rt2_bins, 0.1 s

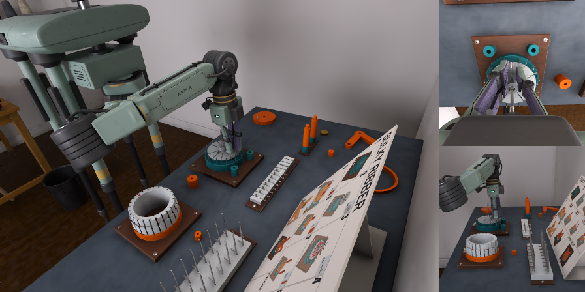R 585 71 80, 5 0 -100, -4 -100 0, 15. Base. Camera 983 -438 516, -55 62 -55, 79 60 -11

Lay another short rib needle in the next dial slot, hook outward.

0 132 129 132 128 128 128 222 128 128 128
